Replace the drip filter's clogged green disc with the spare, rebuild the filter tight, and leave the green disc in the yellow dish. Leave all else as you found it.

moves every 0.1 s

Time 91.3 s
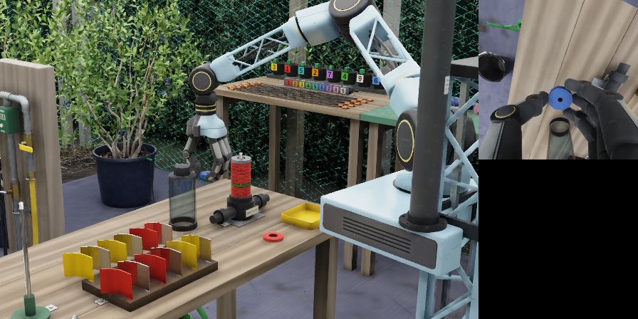C516 R478661760501600500591499458040t500471676i530519677m500534679r470520676e578540731

R501551500
R500543500
R500534499t500510497m500485496
R500522500t500509498m500486497r500501500
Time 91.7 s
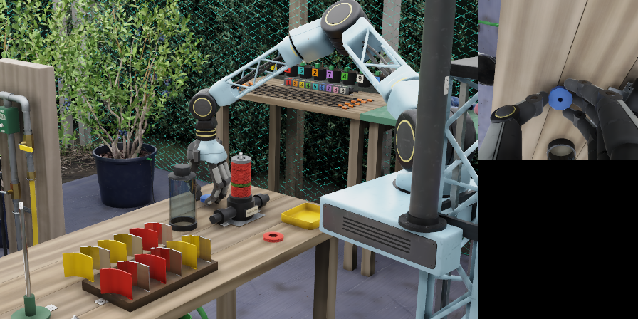C516 R478678760500600500591500458040t500471676i530519677m500534679r470520677e574549735

R501514500t500507498m500490498
Rt500502499m500496499r500501500
Rt500499500m500500501
Ri500501500m500501500
Rt500499500i500502500m500501500r500501500
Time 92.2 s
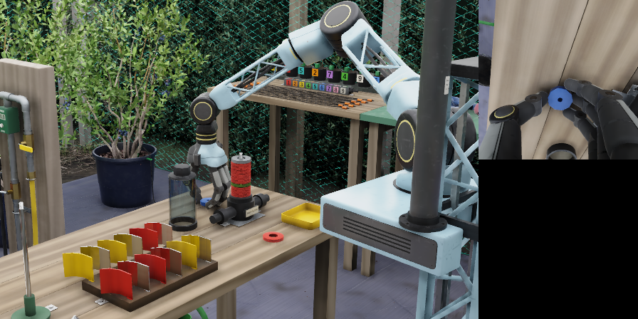C516 R478679760500600500591500458042t500470676i530519677m500535678r470521677e574551735

Rt500499500m500502500
Rt500497500i500504500m500504500r500503500
Rt500492500i500510500m500508500r500510500
Rt500487500i500515501m500512500r500515501
Rt500482500i500517501m500516500r500517501
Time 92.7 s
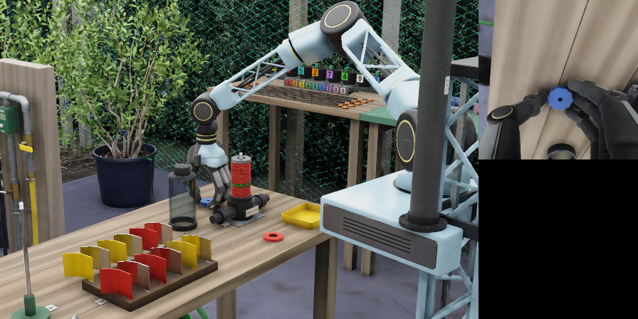C516 R478679760500600500591500457050t500466675i530528677m500539678r470529677e574551735

Rt500479500i500516501m500519500r500515501
Rt500481500i500512501m500518500r500511501
Rt500485499m500515499r500508500
Rt500496500i500508500m500511499r500508500
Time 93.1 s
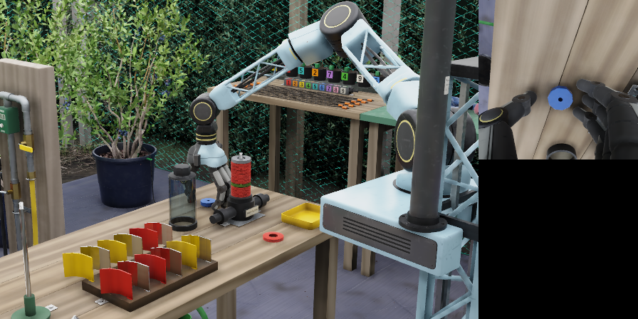C516 R478679760500600500591500458090t500445675i530542678m500558678r470542678e574551735

R501495499t500504501i500508501m500501500r500509501
R500482499i500509501m500493501r500508501
R500464500t500506500i500503500m500490501r500502500
R500450500t500503500i500499500m500490501r500498500e512475492
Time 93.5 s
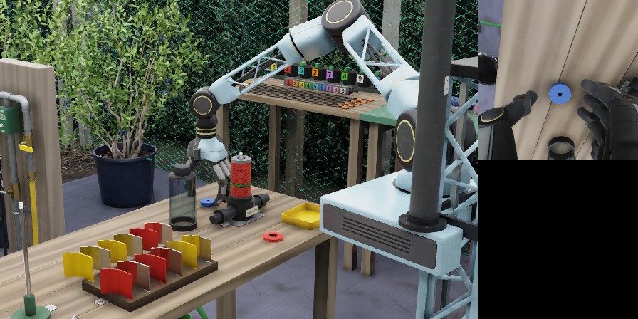C516 R478672760500600500591500458085t500448676i530550678m500557678r470551678e575546734

R500444500m500493500e513473490
R500443500i500498500m500495500e512473489
R500442500m500496500e510473487
R501442500e510474487
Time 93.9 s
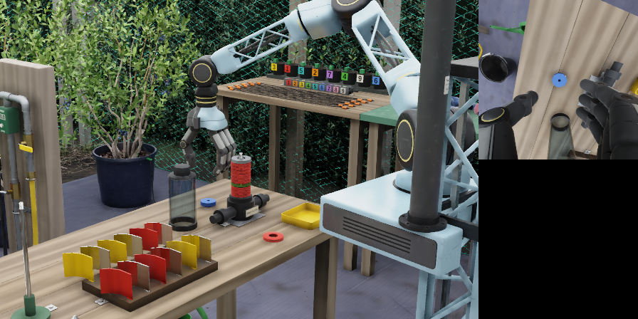C516 R478649760500600501591500458077t500450676i530548678m500549678r470548678e580535729

R506446494
R515453484
R526466473
R535482464
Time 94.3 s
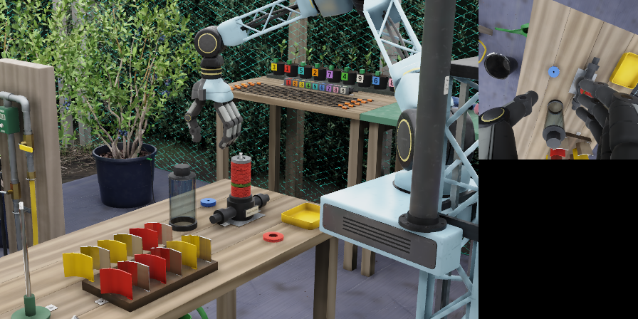C516 R484629754500600501591501457075t500450676i530548678m500548678r470548678e588521722

R539495460
R540500459e533474481
R534501465
R526501475
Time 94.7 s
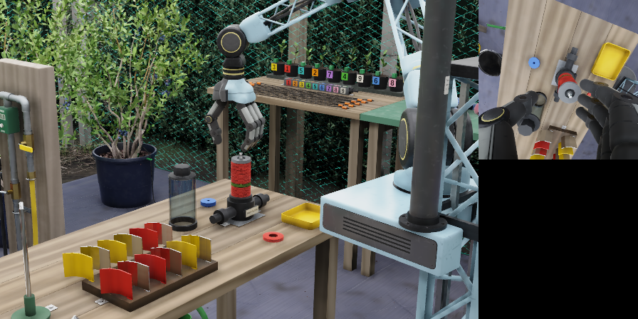C516 R499627738500600501591501457075t500450676i530548678m500548678r470548678e601509713

R515501486
R506501494
R501501499
hold
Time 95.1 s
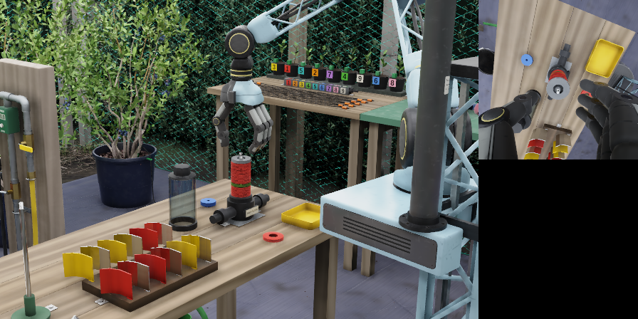C516 R503628734500600500591500458075t500450676i530548678m500548678r470548678e604507711

hold
hold
R500500500
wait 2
R499511500
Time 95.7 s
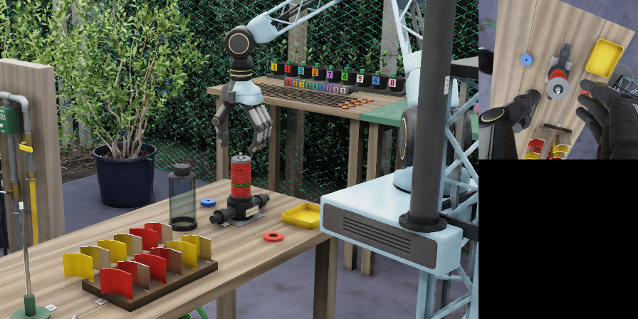C516 R503628734500600500591500458075t500450676i530548678m500548678r470548678e604507711

R499523501
R499534501
R500538500t500502500i500498500m500498500r500498500
R500539499t500505500i500495500m500495500r500495500
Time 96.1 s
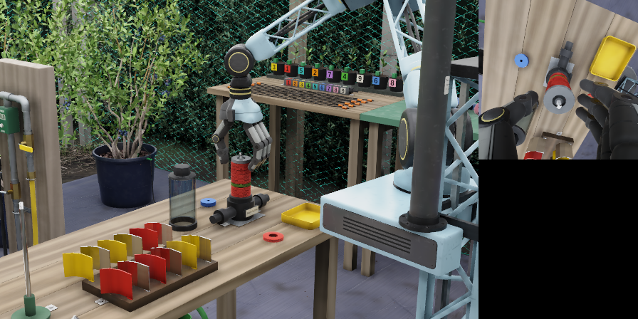C516 R503642734500600500591500458074t500450676i530547678m500547678r470547678e600512716

R500536500t500509500i500491500m500491500r500491500
R500527500t500511500i500489500m500489500r500489500
R500517500t500512500i500488500m500488500r500488500
R500508500t500512500i500488500m500488500r500488500
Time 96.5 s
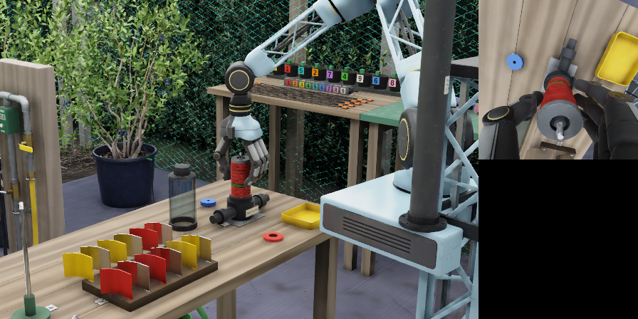C516 R503653734500600500591500458052t500461676i530535678m500537679r470535678e597518720

Rt500512500i500488500m500500499r500488500
Rt500499500i500488500r500488500
Rt500502499i500500499m500497499r500500499
Rt500504498i500501499m500492499r500501499
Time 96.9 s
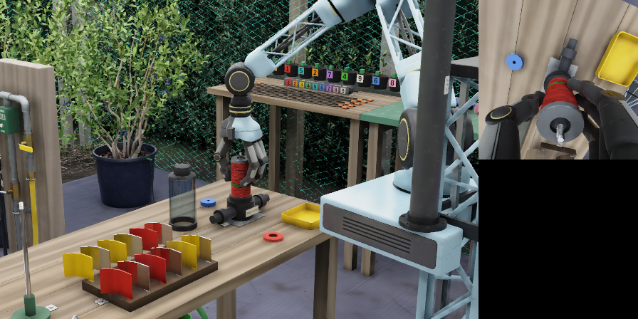C516 R503653734500600500591500458052t500464676i530526678m500538678r470526678e596518720

Rt500509498i500501499m500490499r500501499
Rt500511497i500498499r500498499
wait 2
R501494499i500498500m500490499r500499500
R501487499m500490498
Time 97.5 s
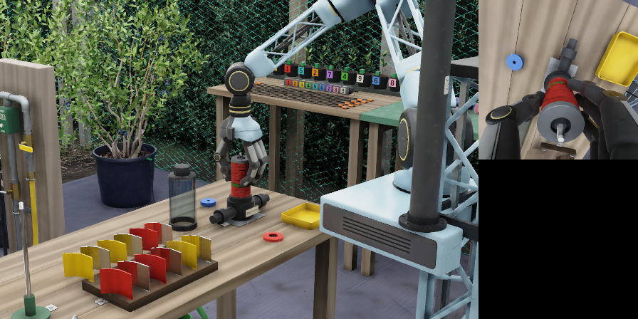C516 R503652735500600500591500458049t500465676i530526677m500538679r470525677e596517720

R501478500e509492494
R500473500
R500470500
R500469499
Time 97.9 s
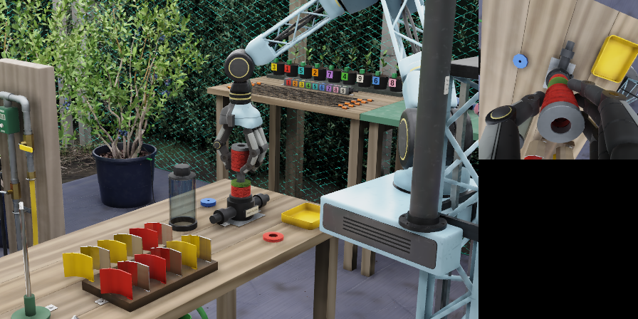C516 R503642734500600500591500458049t500465675i530525677m500538678r470525677e600513717

R500466500
R499462502500501500500
R491461510
R481465519
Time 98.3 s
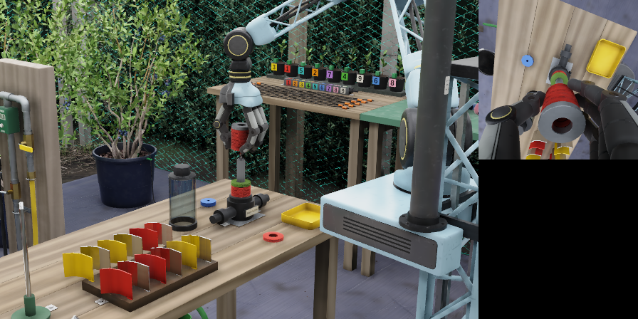C516 R502627736500600501590500457049t500466675i530525677m500538678r470525677e603508711

R470483529499501500500
R465502536
R463515539
R465521537e468536524
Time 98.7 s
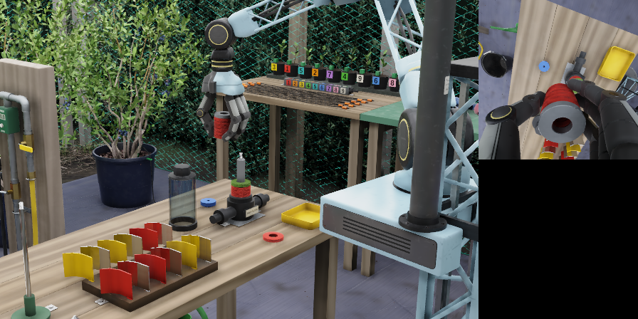C516 R488625750500600499590499456049t500466675i530525677m500538678r470525677e592517719

R472531530501501500500e472535522
R479542522e476533519
R488550513e483528515
R495551505502501501500e489524512
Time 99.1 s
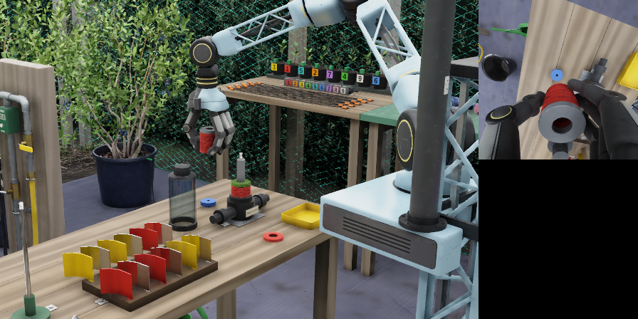C516 R479641760501600499589499455049t500466675i530525677m500538678r470525677e581531727

R500541500
R501528499
R501513499
R501505500
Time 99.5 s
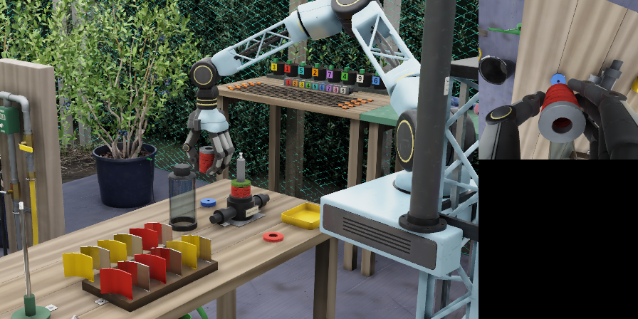C516 R479653760500600500589500454049t500466675i530525677m500538678r470525677e580537730

hold
hold
hold
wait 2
R499511500
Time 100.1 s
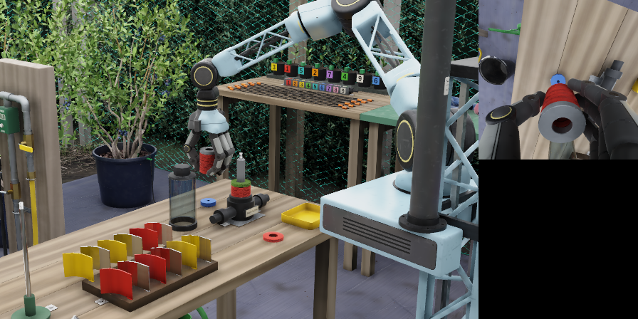C516 R479654760500600500589500454049t500466675i530525677m500538678r470525677e580537730

R499523501
R498536501
R498540502
R499537500
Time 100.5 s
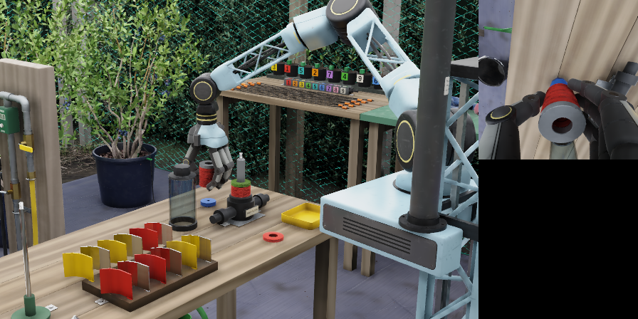C516 R478667760500600500589500454049t500466675i530525677m500538678r470525677e576543733

R500529500
R501519500t500508499i500498499m500489498
R500511500t500506499m500492499
Rt500502500i500499500m500497500
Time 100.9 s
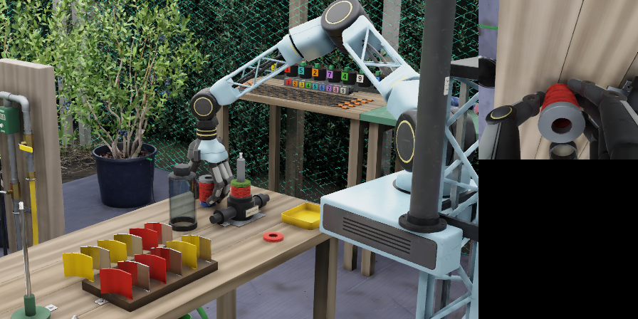C516 R478676761500600500589500454049t500466676i530525677m500538678r470525677e574548734

R500501500t500500499i500501500m500501500
Rt500499500r500501500
Ri500502500m500501500r500502500
Rt500499500i500502500m500501500
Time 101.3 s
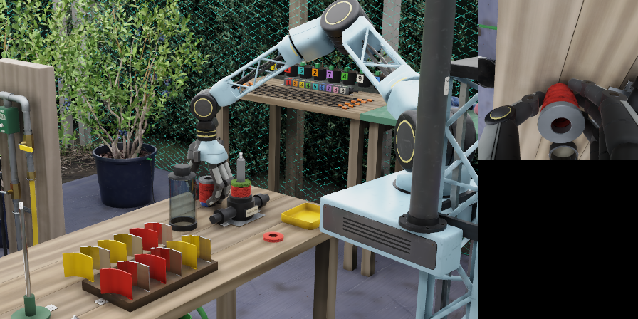C516 R478677761500600500589500454053t500464676i530526677m500540679r470525677e574548734

Rt500497500i500504500m500503500r500504500
Rt500492500i500509501m500506500r500509501
Rt500489500i500515501m500509500r500516501
Rt500488500i500517501m500510500r500517501
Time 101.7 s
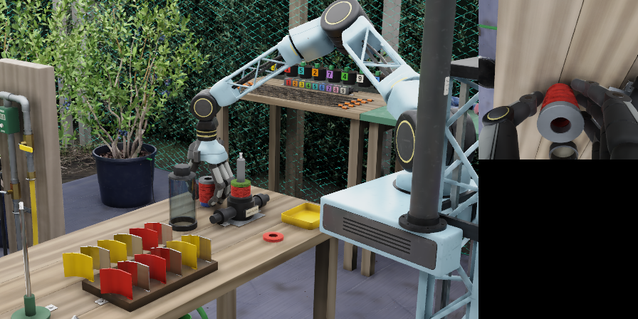C516 R478677761500600500589500454063t500459676i530534678m500545679r470534678e574548734

Ri500513500m500507499r500514500
Rt500495500m500503499
hold
R500498500m500498500
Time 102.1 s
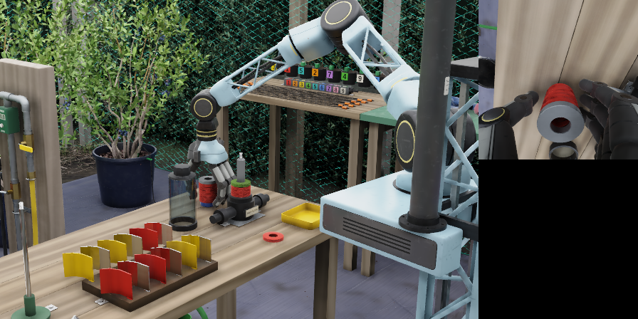C516 R478677761500600500589500454077t500451676i530547678m500551678r470547678e574548734

R500487500i500501500e505496500
R500474500m500497500
R500458500m500497500
R500448500m500498500
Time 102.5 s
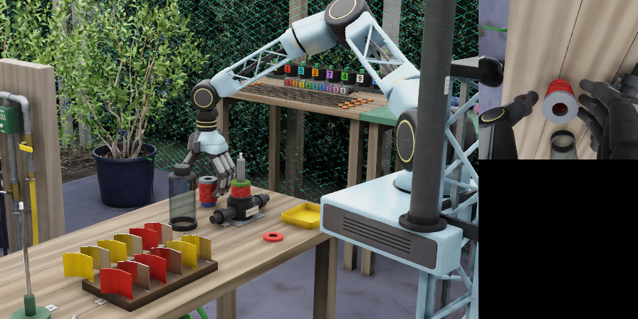C516 R478667761500600501589501454075t500451676i530547678m500549678r470547678e577543733

R500442499499499500500
R500442500
R500442500e510476488
R501443499e510477488
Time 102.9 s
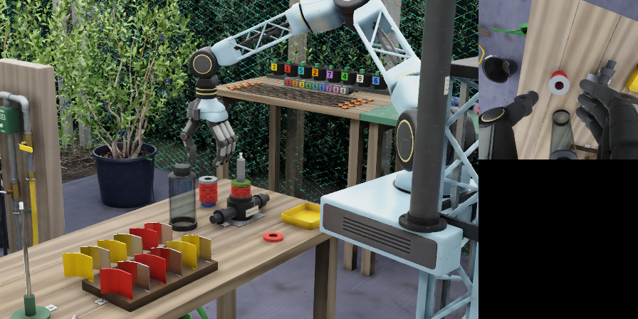C516 R478643760499600500589501455074t500451676i530547678m500548678r470547678e581532727

R508446492e514474486
R516452483500499499500
R527466472
R534480464
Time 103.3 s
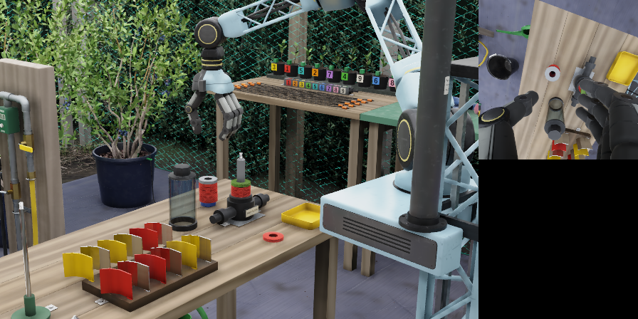C516 R484623754500600501590500456074t500450676i530547678m500548678r470547678e589519720

R539492460
R539500459499499500500e534475480
R533518465
R524537475
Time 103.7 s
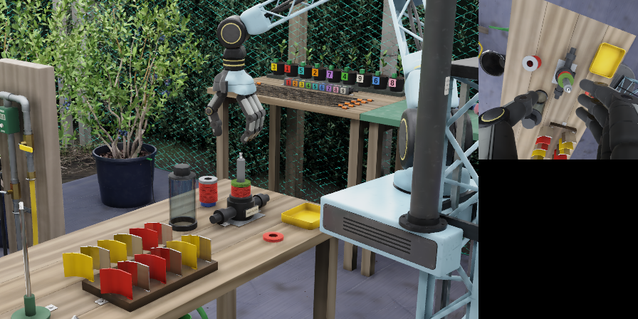C516 R498622739500600501590501457074t500450676i530547678m500548678r470548678e602508711

R513552487
R504556495t500502500i500498500m500498500r500498500
R501553499t500505500i500495500m500495500r500495500
R500546500t500509500i500491500m500491500r500491500
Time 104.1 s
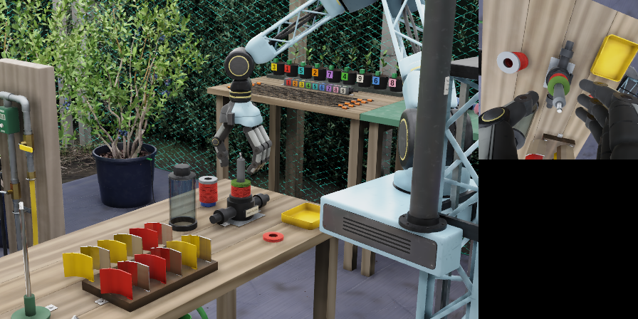C516 R503643734500600500590500457073t500451676i530547678m500547678r470547678e599514717

R500533500500499500500t500511500i500489500m500489500r500489500
R500520500t500512500i500488500m500488500r500488500
R501508500t500512500i500488500m500488500r500488500
R501502500t500512500i500488500m500501500r500488500
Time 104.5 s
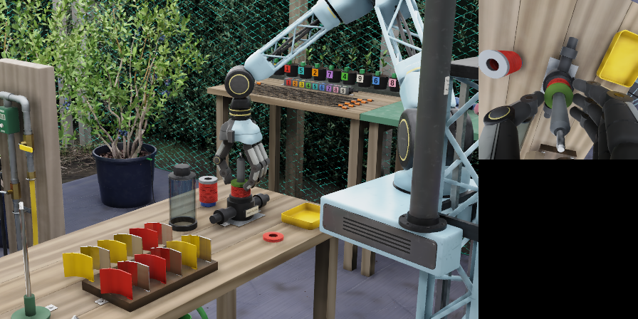C516 R503655734500600500591500457051t500463676i530533678m500536679r470533678e596519721

Rt500499500i500488500m500502500r500488500
Rt500501499i500500499m500497499r500501500
Rt500504498i500502499m500492498r500502499
Rt500509497i500502499m500490498r500502499
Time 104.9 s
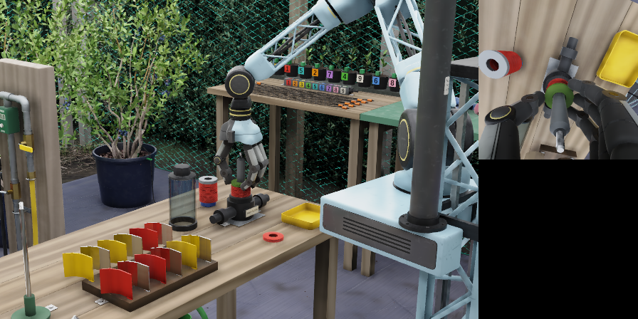C516 R503655734500600500591500457051t500463676i530527678m500538678r470527678e596519721

Rt500511497i500498499r500498499
hold
Rt500510498
hold
R500499500
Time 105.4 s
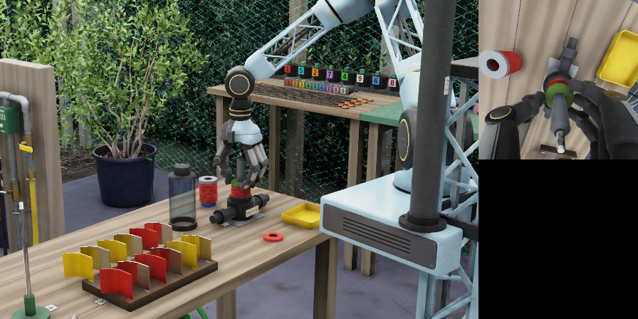C516 R503655734500600500591500457049t500465675i530526677m500538678r470526677e596519721

R500494500
R501487499
R501479499
R501474500
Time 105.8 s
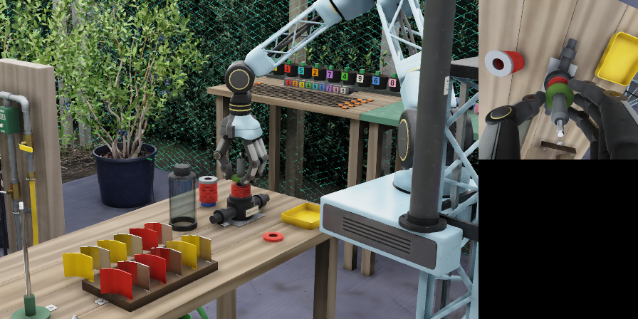C516 R503650734500600500591500458050t500465675i530526677m500538678r470526677e597516719

R500471500e510489492
R500470500e510489491
R500470500500502500500e509488489
R501469500500506500500
